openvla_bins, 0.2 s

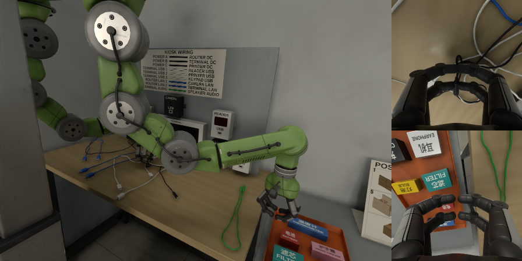R 255 269 614, -4 95 32, -77 -23 59, 3, tips 19 -9 131, 18 10 130, -18 9 131, -18 -9 130. L -258 153 1002, -1 96 27, 21 -26 94, 0, tips 19 5 129, 18 -5 129, -18 -11 129, -18 10 129. Base. Camera 1336, 6 -96 -28

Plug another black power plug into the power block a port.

128 128 128 128 128 128 5 128 128 128 128 128 128 128 128 128 128 128 128 97 118 152 131 84 115 0 128 128 128 128 128 128 128 128 128 128 128 128 128 128 128
